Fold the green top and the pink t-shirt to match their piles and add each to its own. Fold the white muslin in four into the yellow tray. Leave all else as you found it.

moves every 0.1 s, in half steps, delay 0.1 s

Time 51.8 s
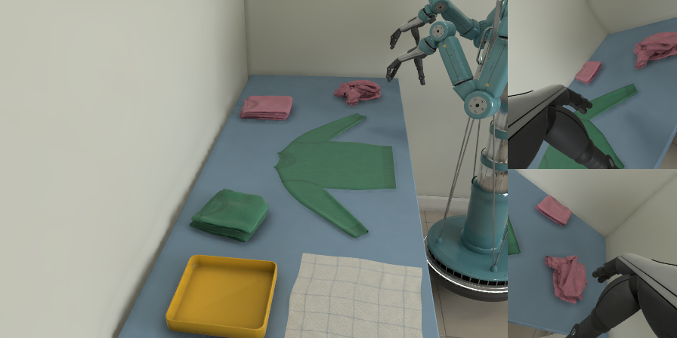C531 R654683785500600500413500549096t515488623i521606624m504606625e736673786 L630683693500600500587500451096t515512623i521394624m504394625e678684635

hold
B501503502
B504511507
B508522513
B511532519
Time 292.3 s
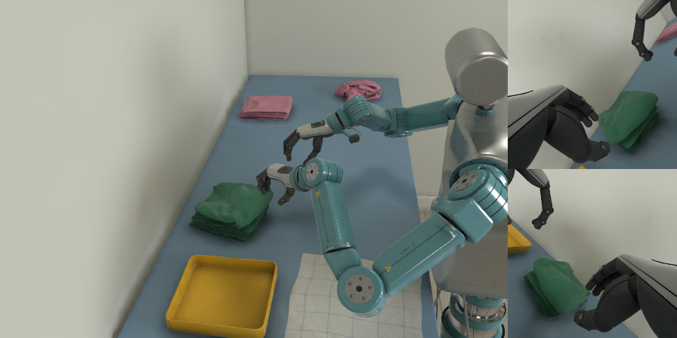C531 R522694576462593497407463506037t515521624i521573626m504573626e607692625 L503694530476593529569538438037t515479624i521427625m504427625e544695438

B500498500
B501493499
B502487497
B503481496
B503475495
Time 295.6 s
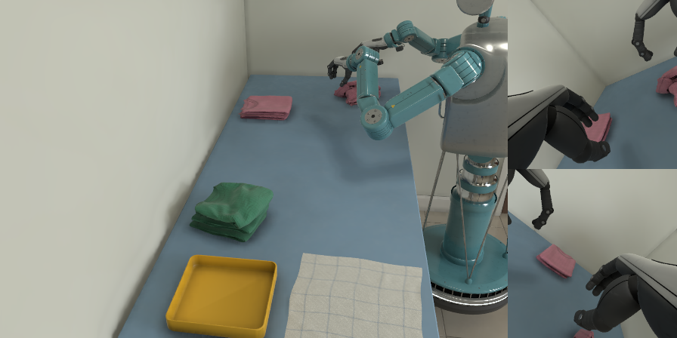C531 R607695776463593507412463529037t515521624i521573626m504573626e702692801 L577694737484593534551537423037t515479624i521427625m504427625e594695637

B504472495
B503478496
B502483497
B501489497
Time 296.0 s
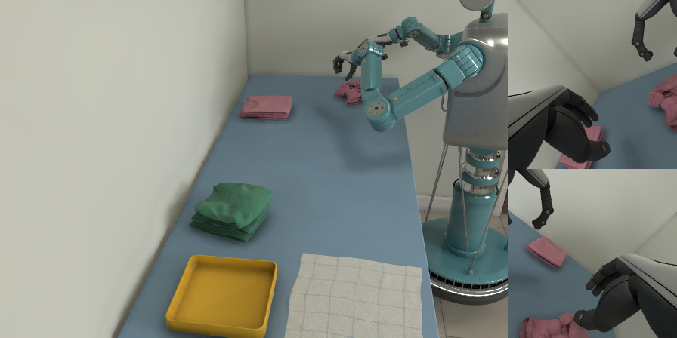C531 R613695786463593507412463530037t515521624i521573626m504573626e709692810 L582694747484593534550537422037t515479624i521427625m504427625e598695648

hold
hold
hold
hold
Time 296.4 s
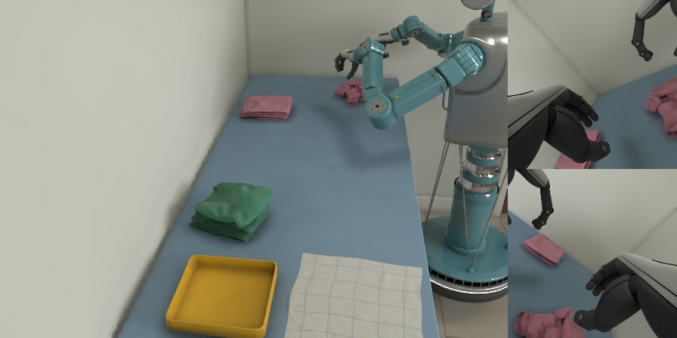C531 R614694787463593507412463531037t515521624i521573626m504573626e709692811 L583694748484593535550538422037t515479624i521427625m504427625e599695649

hold
hold
hold
R494506498500500497500t500496500i500504500m500504500
R489514494499500494500t500490500i500510500m500509500
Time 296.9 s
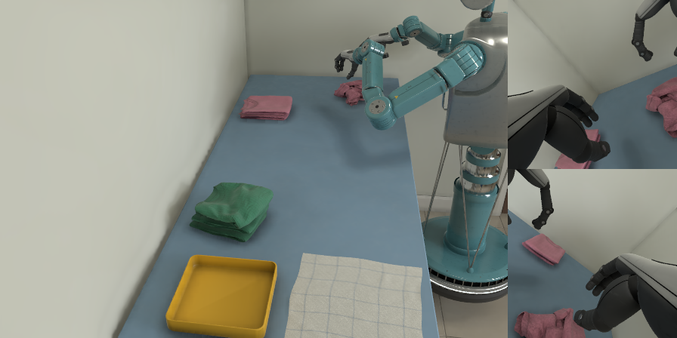C531 R614695788464593507412463531038t515520624i521573626m504574626e709692811 L583694748484593535550538422037t515479624i521427625m504427625e599695649

R483522489498500490500t500485500i500515500m500514500
R479528488499500489500t500483500i500516500m500516500
R476532488498500486500
R474536487498502483500
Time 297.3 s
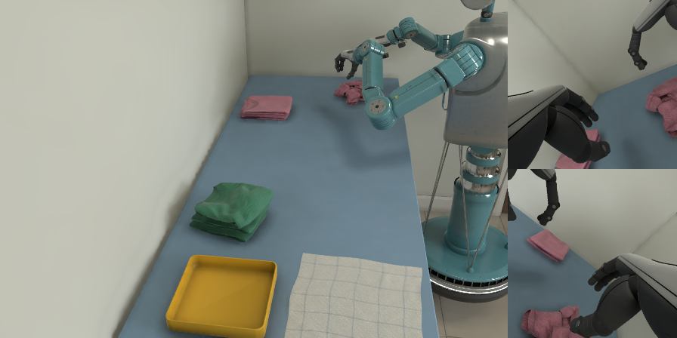C531 R610700785471596506410471531073t515503625i521591626m504591626e704693808 L583694748484593534550538422037t515479624i521427625m504427625e599695649

R474542487498500483500
R474544487498500483500
R476544491498500483500
R478544492498500483500
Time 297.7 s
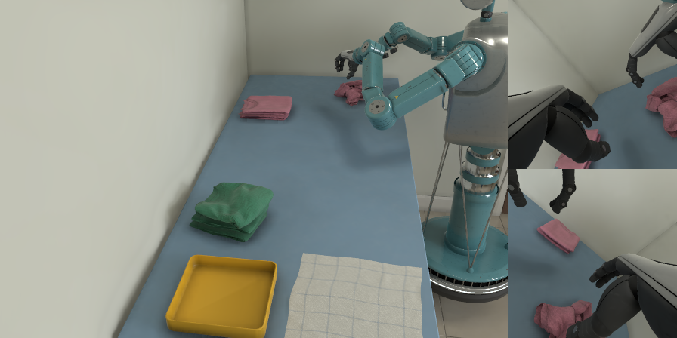C531 R605710783484599505407483532077t515500624i521592626m504593626e697693804 L583694748484593534550538422037t515479624i521427625m504427625e599695649

R479546494496500486500
R482548493496500489500
R484548495496500489500
R484548497496502489500
